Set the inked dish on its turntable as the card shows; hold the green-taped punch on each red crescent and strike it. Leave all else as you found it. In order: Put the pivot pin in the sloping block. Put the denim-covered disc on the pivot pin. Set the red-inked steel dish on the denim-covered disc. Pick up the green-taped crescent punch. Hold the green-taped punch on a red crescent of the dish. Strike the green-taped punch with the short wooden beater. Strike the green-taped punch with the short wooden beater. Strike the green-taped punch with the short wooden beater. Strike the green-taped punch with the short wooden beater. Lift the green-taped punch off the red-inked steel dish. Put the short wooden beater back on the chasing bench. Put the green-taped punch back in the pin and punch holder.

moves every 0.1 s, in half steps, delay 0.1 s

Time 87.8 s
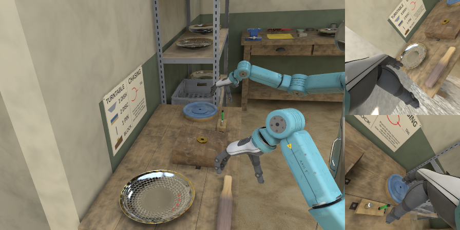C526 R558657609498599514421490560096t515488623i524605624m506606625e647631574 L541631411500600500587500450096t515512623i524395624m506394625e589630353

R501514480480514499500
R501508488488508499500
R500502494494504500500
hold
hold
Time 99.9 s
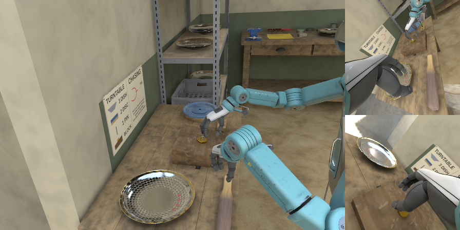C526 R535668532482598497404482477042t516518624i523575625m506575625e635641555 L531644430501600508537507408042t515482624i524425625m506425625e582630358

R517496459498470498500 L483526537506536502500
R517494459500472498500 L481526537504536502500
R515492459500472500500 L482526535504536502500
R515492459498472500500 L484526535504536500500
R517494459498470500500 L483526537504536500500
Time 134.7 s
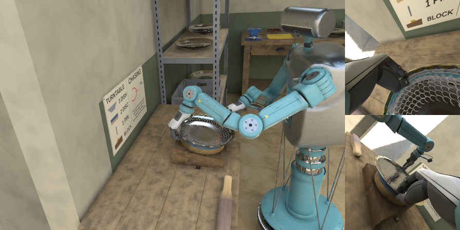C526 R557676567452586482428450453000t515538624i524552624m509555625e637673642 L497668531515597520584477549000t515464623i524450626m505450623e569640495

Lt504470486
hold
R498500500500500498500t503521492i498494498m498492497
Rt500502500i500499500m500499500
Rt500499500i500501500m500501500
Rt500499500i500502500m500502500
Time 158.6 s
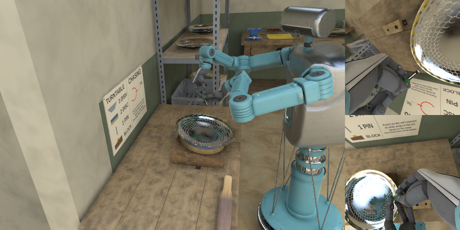C526 R529641592516565426443567547001t514537624i524550624m506556625e594624649 L533647587402518503485428432009t514471625i525449626m506446626e561623502

Lt500501500i501496500m500497500
Lt500503500i501492500m500494500
Lt501508499i501482498m500489500
Lt501506500i499481498
Lt501501500i499489499
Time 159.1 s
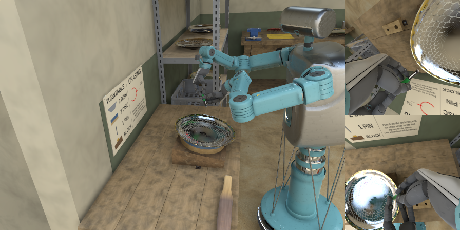C526 R529641592516565426443567547001t514537624i524550624m506556624e594624649 L533647587402518502485428432024t515476624i526439625m506437625e561623502

Lt500497500i498498501
Lt500495500
Li499502500
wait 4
L502500500
hold
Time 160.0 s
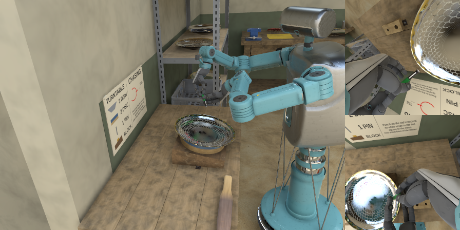C526 R529641592516565426443567547001t514537624i524550624m506556624e594624649 L533647587402518502485428432025t515473625i524433625m506433626e561623502

L502500500
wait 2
Lt500498500i500501500m500503500
L498500498t500495500i500504500m500506500
Lt500495500
Lt500495500i500504500m500506500
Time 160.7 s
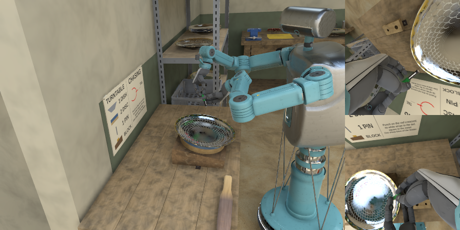C526 R529641592516565426443567547001t514537624i524550624m506556624e594624649 L533647587402518502485428432019t515470625i524435625m506437626e561623502

Lt500495500i500504500m500506500
Lt500500499i500504500m500506499
Li500504500m500506499
Li500505500m500501499
Li500505500
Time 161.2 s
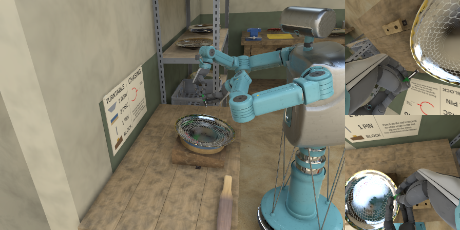C526 R529641592516565426443567547002t514537624i524550624m506556624e594624649 L533647586402518502485428432012t515469624i524441625m506444626e561623502

L500498500t500501500i500505500
Li500505500
Lt500497499i499502499m500502499
Lt501486496i498506497m500506497
Lt502477492i497509495m499510495
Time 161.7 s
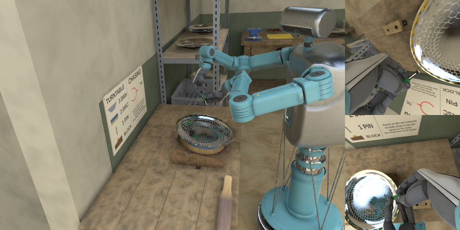C526 R529641592516565426443567547001t514537624i524550624m506556624e594624649 L533647586402518502485428432010t515470624i524446626m506444625e561622502

Lt503476492i497512495m499511495
Rt502508497i499498499m500493497
Rt502506498m500495498
Rt501502500i500499500m500498500 Li498513494m500511494
Rt500499500i500501500m500501500
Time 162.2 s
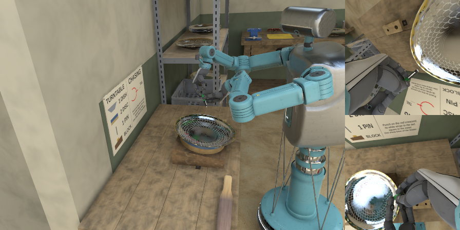C526 R529641592516565426443567547002t514536623i523550624m506556624e594624649 L533647586402518502485428432006t515466624i523445625m506445625e561622502

Rt500499500m500501500
Rt500498500i500502500m500502500
Rt500497500i500503500m500502500
Rt500494500i501509500m500506499
Rt501489501i501519501m500513500 Lt502478491i498511495
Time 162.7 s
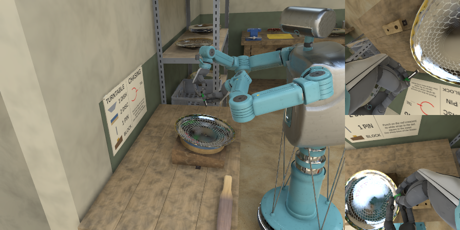C526 R529641592516565426443567547008t514533624i524553624m506560625e594624649 L533647587402518502485428432006t515467624i523446625m507445624e561622502

Rt501486500i500524500m500515500
Rt501490501i499515501m500510501
Ri499506500
hold
Ri500499500
hold
R500498504
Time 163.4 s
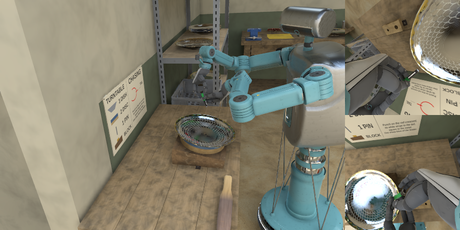C526 R529641592516565426443567547040t515519625i524575625m506574625e594624649 L533647586402518502485428432006t515466623i524446625m507445624e561622502

R497484518
R494472532
R491468535t500500499
R492472532
R495482520
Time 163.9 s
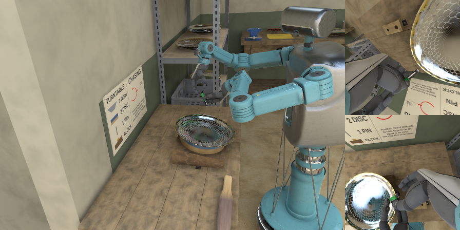C526 R528636598516565426443567547040t515520625i524574625m506574625e594621651 L533647587402518502485428432006t515466623i524446625m507445624e561622502

R499494508
hold
hold
hold
B503507504
Li497511496m498512494 B507518512
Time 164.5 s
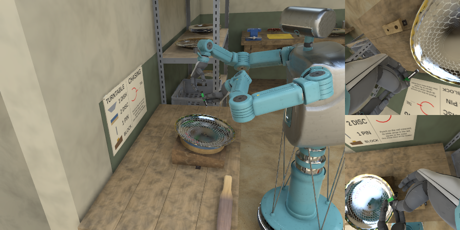C526 R527634600516565426443567547040t515519624i524574625m506574625e594619652 L533647586402518502485428432006t515466623i524446625m507445624e561622502

B511531521
B515542528
B518551533
B519557537
B520559539
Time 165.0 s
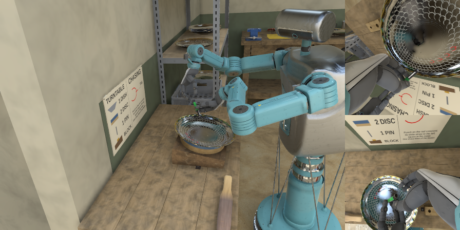C526 R512634567523565428439567541040t515519624i524574625m506574625e576619629 L519647554402518493492428431006t515466623i524446625m507445625e556622477

B520557538
B518553535
B516546530
B513536524
B509524516
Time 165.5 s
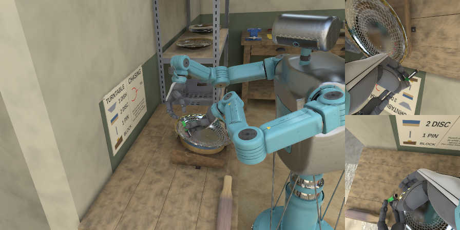C526 R498634520532566432434567533040t515519624i524574625m506574625e552619588 L506647508404518480501429430006t515466623i524446625m507445625e553622435

L502500506 B504511508
hold
hold
hold
hold
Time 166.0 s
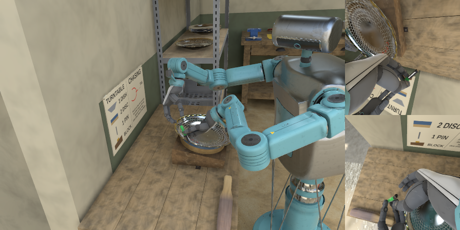C526 R496634513534565432433567532040t515519624i524574625m506574625e547619579 L505647502404518478502428430006t515466623i524446625m507445625e553622426

hold
hold
Rt500498500i500502500m500502500 L499496490506496494500
Rt500493500i500507500m500507500 L500492478515494487500
R502506496502500502500t500487500i500512500m500512500 L498488468521490481500
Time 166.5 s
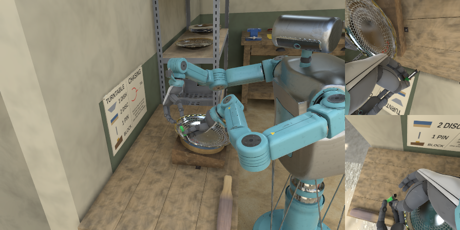C526 R496634513534565432433567532042t515518624i524575625m506575625e547619579 L504647500405522477502431428006t515466623i524446625m507445625e553622426

R504512494502498506500i500511500m500511500 L499486462526488478500
R507518492503496510500 L497486460530486476500
R509522491505496512500 L497486458530486476500
R513526487505496514500 L497484458530488476500
R513530487505496514500 L495484458528488476500
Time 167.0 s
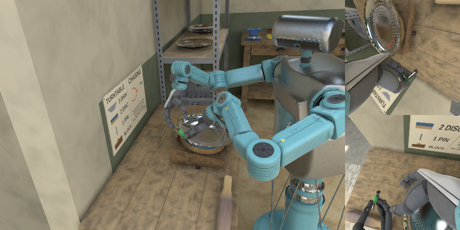C526 R497639511530570435427561532066t515506624i524587625m506587625e548622580 L504644489415546475498451413006t515466623i524446625m507445625e557622415

R513532485505496514500 L495486458528486476500
R513532485505496516500 L495486458530486476500
R513532485505494516500 L495486458530486476500
R515534485507494517500 L495486456528486476500
R515532483507496517500 L495488456528488476500t503479492m498513493
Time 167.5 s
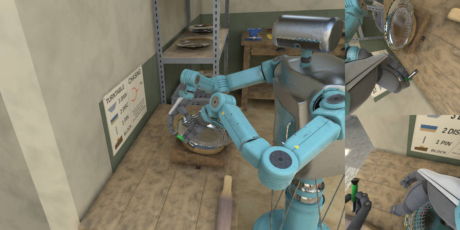C526 R501647507522577440418548531066t515506624i524587625m506587625e550628582 L504641478431570482501476403006t515466623i524446625m507445625e564622404

R517532481507496517500 L495488456528488478500
R520530475505494516500 L497486456528486478500
R524530472505494516500 L497486456528486476500t502478492i497511495m500511494
R528528466505496516500 L495488456530486476500
R531526464505496514500 L495488456530486476500
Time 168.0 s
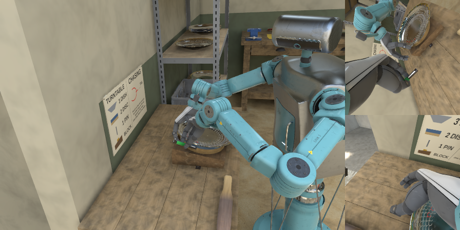C526 R505656501512582445410533530066t515506624i524587625m506587625e553634582 L504638467449586495510500401006t516466624i524445625m504446624e571622396

R531522460505496512500 L495490456528486476500
R531518460505496512500 L495488456528488476500
R533514458503496510500e500506476 L495490456528488476500
R533510458503498508500 L495488454528486476500t500478492i498512495
R533508458503498508500 L495490456528486476500
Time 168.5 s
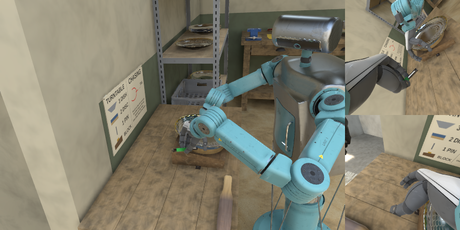C526 R514661491504585448406522528066t515506624i524587625m506587625e553638577 L503636456469594514524522406006t516466624i523445625m504446624e576623391

R533508458501498508500 L495490458528486476500
R533508458501498508500 L497490464528486476500
R533508458504498506500 L498488470528486476500
R533508458504498506500 L498488474526486474500e506496494
R533508458502496506500 L498488478526486474500
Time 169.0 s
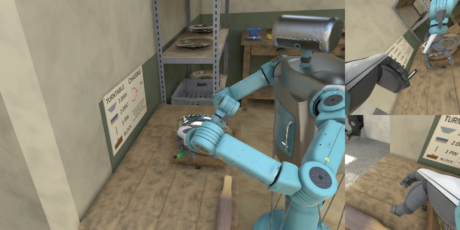C526 R522663480499587451405514526066t515506624i524587625m506587625e554640567 L503632447487592536543538418006t515467624i524445625m504446624e580624389

R533508458501496508500 L499486480526488474500
R533508456501498508500e501498460 L499486482526488474500
R533510456504498506500e497486462 L499488484526486474500
R531512458504498506500e495478464 L499488484526486474500
R531516460502498506500e494476466 L499486484526486474500
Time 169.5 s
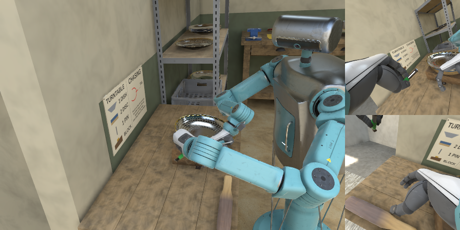C526 R531666469495588453403507524066t515506624i524587625m506587625e554640557 L503629443503582556562543434006t515467624i524445625m504446624e581624388

R531522464502498506500e498482466 L499488482526486472500
R526530468502498506500e506494468 L499488482526486472500
R522536469502498506500e514510471 L501488484526488474500t500478491
R520542473502498504500e520526473 L501488484526488474500
R518544479e521530479 L501490484526486474500
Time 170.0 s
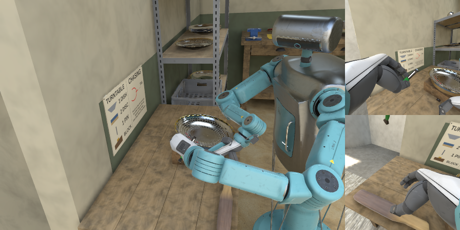C526 R538673460490588454403501523066t515506624i524587625m506587625e555637548 L504625439513564575579539453006t515467624i524445625m504446624e583625387

R511546487500500502500e517524489 L501490484524486474500
R504546496500500502500e514522497 L503488484524486474500
R500542500e516528503 L503490484526488474500
R500534500e520534503 L501490486526488474500
R500526500e516526503 L501492488519490479500
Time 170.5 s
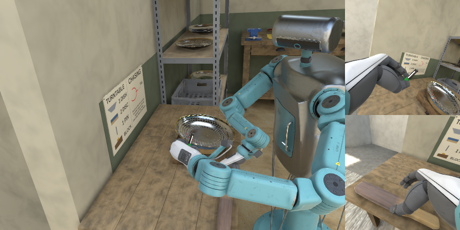C526 R540685457489588454403500522066t515506624i524587625m506587625e560644546 L505621436517541590592527471006t515466623i524445625m504445624e587626385

R500518502 L503494492513492485500
L502496496509496493500t499479492m501511494
hold
hold
hold
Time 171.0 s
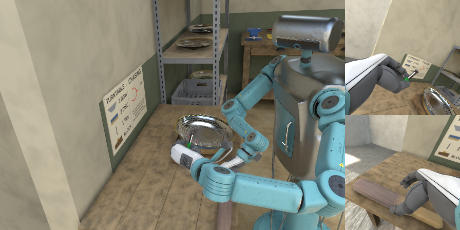C526 R540688457490588454403500522066t515506624i524587625m506587625e562648546 L505619434516531594595520477006t514466623i524446625m506445625e590627384

hold
Li498510496
hold
L500500502
hold
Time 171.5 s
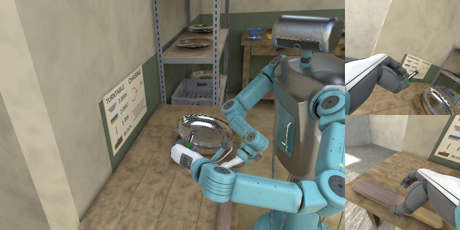C526 R540688457489588454403500522066t515506624i524587625m506587625e562648546 L505619434516531594595520477006t514466623i525446625m507445625e590627384

hold
hold
R500516498 Lt501478492i497509496m499513493
R500532498e518520499
R500542500e526532502
R500542500e524528502
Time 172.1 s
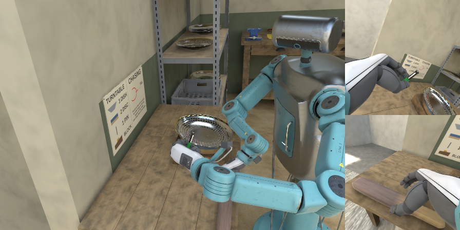C526 R539691457489588454403500522066t515506624i524587625m506587625e564649546 L505619434516531594595520477006t514467624i524446625m508445624e590627384

R500540500e516518499
R502532500 Lt502478491
R502518500
hold
R500500500
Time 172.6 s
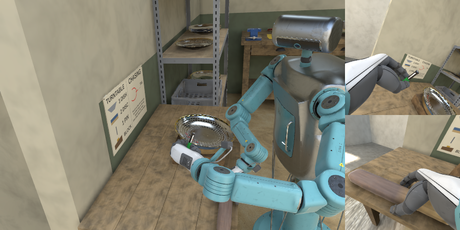C526 R540700457489588454403500522066t515506624i524587625m506587625e568654547 L505619434516531594595520477006t514467623i524446625m509445624e590627384

hold
Rt500505500i500497500m500497500 Lt503478492i498508497m496513493
Rt500507500i500495500m500495500
Ri500495500
Rt500505500i500495500m500495500
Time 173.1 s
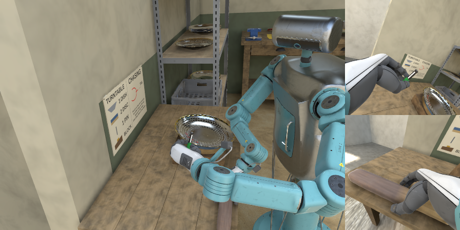C526 R540700457489588454403500522058t515511624i524584625m506584625e568654547 L505619434516531594595520477006t514467623i524445625m504446624e590627384

Rt500505500i500495500m500495500 Li498510496m501511494
Ri500495500m500495500
Rt500504500i500495500m500495500
Rt500503500i500495500m500495500
Rt501505500i500498500m500497499
Rt502519497i499492499m500492498
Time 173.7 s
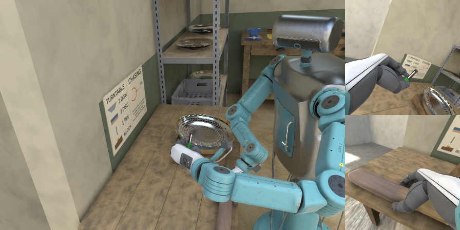C526 R540700457489588454403500522047t515515624i524577625m506577626e568654547 L505619434516531594595520477006t514467623i524445625m504446624e590627384

Rt503533491i499486497m500486495
Rt503536489i498483496m500484494
Rt503536489i498480496m500481494
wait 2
Ri498481496
hold
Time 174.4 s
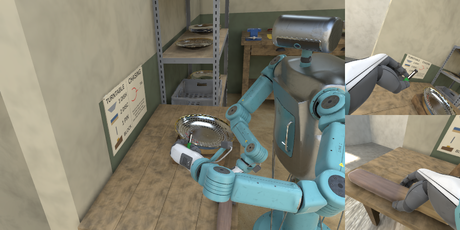C526 R540700457489588454403500523043t515518624i524576625m507576625e568654547 L505619434516531594595520477006t514467623i524445625m504446624e590627384

R500496500
R500476500
R500450502
R500420500e476474498
R498398500e470464494
R500386500e465448489
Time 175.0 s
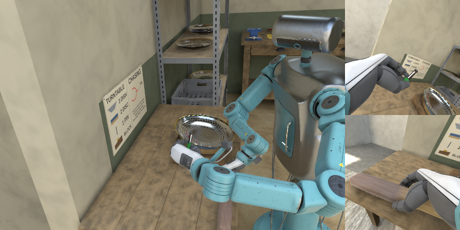C526 R540688457489588454403500523043t514518624i524576625m507576625e565651547 L505619435516531594595520477006t514467623i524445625m504446624e590627384

R500384500e453422489
R500384500e447400490
R498386506500498500500e450390498
R492396530498492502500e452394531
R484408555496484502500t505537488e457422569
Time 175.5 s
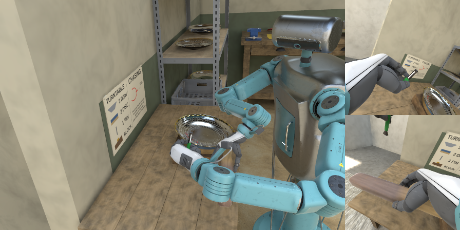C526 R539658458490588454402500521043t514518624i524575625m507576625e554631545 L505619434516531594595521477006t514467623i524445625m504446624e590627384

R476426581494478502500e466458606
R471442594494474504500e481478631 L500500504i497511495
R471450600492472503500e496486644 L502504524500502500500
R471452600492470503500e510488647 L504510550500506500500
R471454602492470503500e524488644 L505520577500510498500
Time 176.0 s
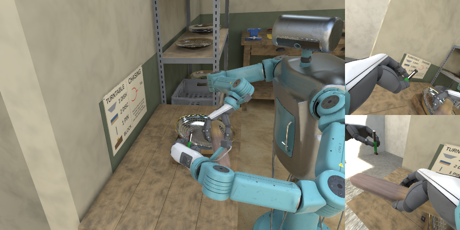C526 R533641480498585448400498499043t515518624i524576626m507576625e546618572 L505620438517531594595521476006t514467623i523445625m504446624e590627384

R469454602494470504500e536484637 L506524593498512498500
R471452600494472504500e547482628 L509522603500512500500
R471452600492472503500e556482616 L509522603500512500500
R469452600492470503500e561482603 L509526603500512498500
R469452600492470503500e562484587 L507524603500512498500
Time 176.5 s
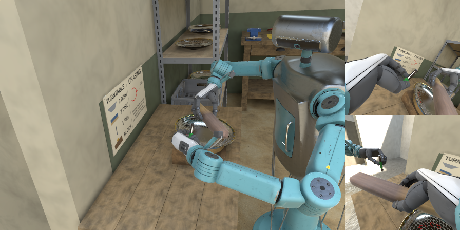C526 R526629507510582444404493473043t515518624i524576626m507576625e556614607 L507626463527531591592519466006t514467623i523445625m504446624e584633389

R471452600492472505500 L507524603500512498500
R471452598494472504500 L507524603500512500500
R469452598494470504500 L507526605500510500500e463516545
R471452598492470503500 L507526603500510498500e462512549
R473454598492470503500 L509524603500512498500e462514555
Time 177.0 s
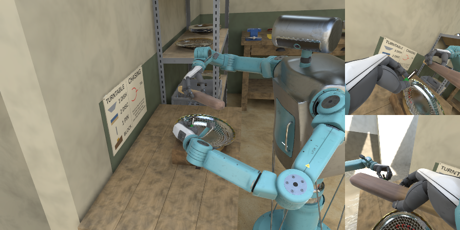C526 R518616533522579442414487450043t514518624i524576626m507576625e570611624 L509633490537531588588518456006t514467623i523445625m504446624e574638401

R473452598492470503500 L509524603500512500500e463514564
R471454596494470504500 L507526603500512498500e465514568
R474454590494472506500 L507524603500512498500e465512572
R481464573494476504500 L509524603500512500500e469512576
R486474551496482502500 L507524603500510500500e472508582
